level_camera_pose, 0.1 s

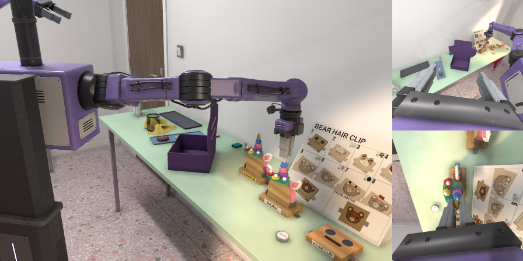R 307 439 997, -1 100 -1, 75 1 66, 14. L -553 10 1410, 88 47 2, -6 15 -99, 94. Base. Camera 647, 0 34 94, 100 0 0
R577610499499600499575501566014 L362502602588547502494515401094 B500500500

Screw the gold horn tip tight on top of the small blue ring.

R577610499499600499575501566009
